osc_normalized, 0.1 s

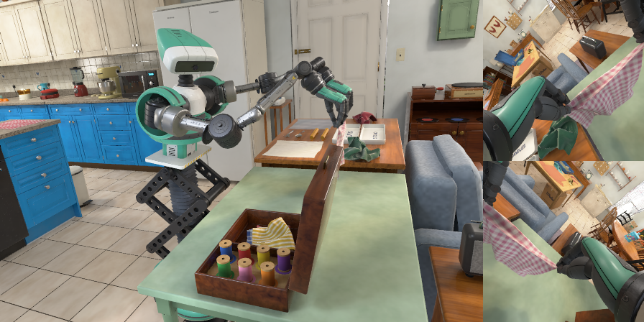R 686 -75 285, 6 0 -100, 99 16 6, 0, tips 14 41 126, 21 50 125, 4 47 126, -13 47 122, -27 49 109. L 687 134 280, 7 -1 -100, -98 16 -7, 0, tips 15 -38 126, 22 -50 126, 4 -48 125, -12 -47 122, -27 -49 110. Base. Camera 812 -1269 564, -37 87 -32, 93 36 -9

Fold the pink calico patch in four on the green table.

[0.008, 0.020, -0.058, 0.004, -0.019, -0.011, 1.00, 0.000, 0.000, 0.000, 0.000, 0.000, 0.000, 0.000, 0.000, 0.000, 0.000, 0.000, 0.000, 0.000, 0.000, 0.000, 0.009, 0.024, -0.055, -0.001, -0.016, 0.014, 0.99, 0.000, 0.000, 0.000, 0.000, 0.000, 0.000, 0.000, 0.000, 0.000, 0.000, 0.000, 0.000, 0.000, 0.000, 0.000, 0.000, 0.000, 0.000]
